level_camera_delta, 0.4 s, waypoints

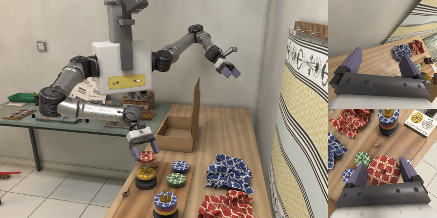R -77 543 957, 37 73 -58, -84 0 -54, 79. L 371 324 1429, 54 55 -64, -66 -20 -73, 94. Base. Camera 706, 0 34 94, 100 1 0

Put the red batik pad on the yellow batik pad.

R495513505500499501492 L501500500500500500500 B500500500
